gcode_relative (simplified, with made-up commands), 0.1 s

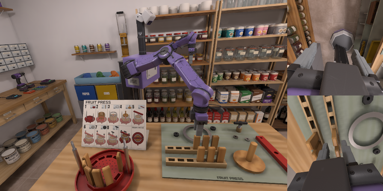R 579 -394 159, 0 0 -100, -39 92 0, 35. L 375 320 382, 0 0 -100, 22 -97 0, 94. Base. Camera 642 -1009 625, -48 78 -40, 87 49 -7

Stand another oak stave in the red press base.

T1 G91 G1 X-0.3 Y-0.5 Z-9.5 A0.0 B-0.1 C0.2 S35.0
